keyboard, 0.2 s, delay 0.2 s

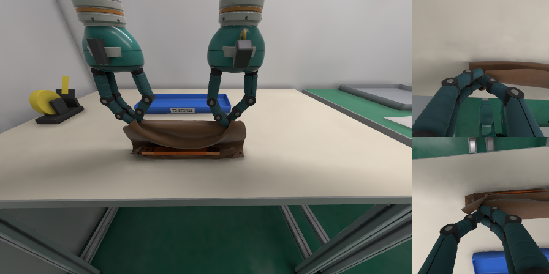R 47 126 259, 0 100 2, -100 0 2, 0, tips 0 -4 146, 12 7 147, -12 7 148. L -152 126 266, -2 100 2, 100 2 -1, 0, tips 0 8 146, 12 -3 147, -12 -3 147. Base. Head 0 34. Camera 226, 0 56 83, 100 0 0

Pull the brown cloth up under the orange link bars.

R> f15 s26 L> a1 f15 s25
